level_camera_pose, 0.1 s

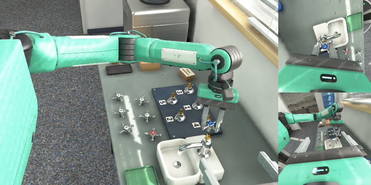R 185 440 328, -19 17 97, 98 4 18, 110. L 225 623 605, -8 97 -25, -97 -1 24, 29. Camera 799, 1 64 77, 100 -1 0
R546610332481517597598504518110 L556656401492597475403499524029

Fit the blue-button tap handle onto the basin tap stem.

L556657399492596473403498523020
